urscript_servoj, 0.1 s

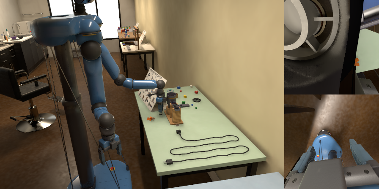R joints 80 -6 117 0 -111 -25, 135 -520 138, 0 0 -100, -82 -58 0, 94. L joints -14 20 70 0 -89 -16, 540 98 52, 0 0 -100, -50 -86 0, 27. Torso joints 782. Base. Camera 202 -1451 886, 11 91 -40, 99 -14 -5
servoj([1.3916, -0.1011, 2.0400, -0.0015, -1.9411, -0.4351]) # right
rq_move(0) # right
servoj([-0.2515, 0.3413, 1.2163, -0.0019, -1.5524, -0.2746]) # left
rq_move(183) # left
set_torso([0.782])
set_base([0.000, 0.000, 0.0000])

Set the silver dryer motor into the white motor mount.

servoj([-0.2513, 0.3346, 1.2844, -0.0018, -1.6153, -0.2750]) # left
rq_move(255) # left
set_base([0.000, 0.000, 0.0004])
